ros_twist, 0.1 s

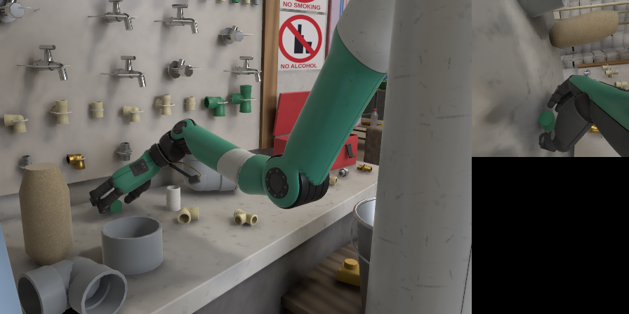R 474 580 30, 44 55 -71, -79 62 0, 60, tips 21 18 153, 30 98 155, 6 98 154. Camera -595 178 428, 97 8 -24, 8 -100 1

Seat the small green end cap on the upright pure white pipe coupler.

twist: {linear: {x: -0.001, y: -0.006, z: -0.008}, angular: {x: 0.00, y: 0.00, z: 0.00}}
gripper: {position: 0.060}
thumb: {thumb_x: 0.000, thumb_y: 0.000, thumb_z: 0.000}
index: {index_x: 0.000, index_y: 0.000, index_z: 0.000}
middle: {middle_x: 0.000, middle_y: 0.000, middle_z: 0.000}
